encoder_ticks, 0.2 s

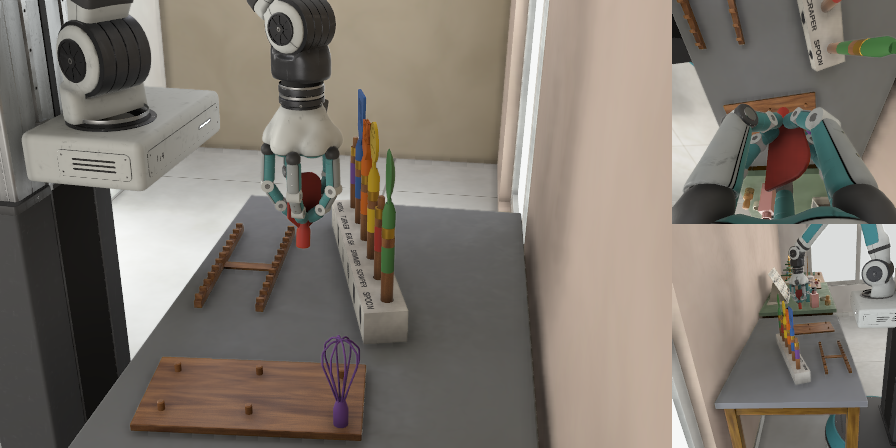R joints 24 8 126 0 46 29, 433 -169 230, 0 0 -100, 60 -80 0, 14, tips 0 -16 144, 12 -5 145, 8 12 145, -8 12 145, -13 -5 144. Torso joints 663. Base. Camera 723 -1164 669, -22 89 -41, 97 24 0
2325,2142,3476,2048,2571,2376,14,0,-16,144,12,-5,145,8,12,145,-8,12,145,-13,-5,144,663,0,0,2048

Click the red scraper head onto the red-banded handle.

2301,2126,3466,2047,2598,2503,0,0,-1,136,-7,4,131,-4,-7,130,5,-8,130,6,4,131,663,0,0,2048
